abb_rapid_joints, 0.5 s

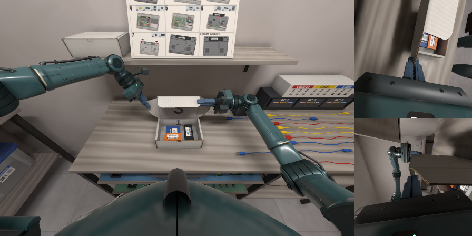R joints 37 28 -24 76 124 -76 -2, 523 -99 1000, 0 100 1, 25 1 -97, 2. L joints 95 37 -102 76 120 -68 -58, 554 140 962, -1 -46 -89, -100 -1 2, 3. Torso joints 386. Base. Head 0 45. Camera 111 0 1317, 71 0 -71, 0 -100 0
T_ROB_R: MoveAbsJ [37.3,27.9,-24.4,75.7,124.5,-76.4,-1.8], vmax, fine, tool0;
T_ROB_R: g_MoveTo 2.0;
T_ROB_L: MoveAbsJ [95.4,37.3,-101.6,75.6,119.8,-67.9,-57.9], vmax, fine, tool0;
T_ROB_L: g_MoveTo 3.0;
Set_torso [386.1];
Set_base [0.0,0.0,0.0];
Set_head [0.1,45.0];

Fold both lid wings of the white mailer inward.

T_ROB_R: MoveAbsJ [36.9,25.5,-22.4,72.4,121.5,-78.7,-25.3], vmax, fine, tool0;
T_ROB_R: g_MoveTo 0.1;
T_ROB_L: MoveAbsJ [95.2,37.0,-101.6,75.1,120.2,-68.5,-58.0], vmax, fine, tool0;
T_ROB_L: g_MoveTo 0.0;
Set_base [-0.1,0.0,0.0];
Set_head [0.2,44.9];
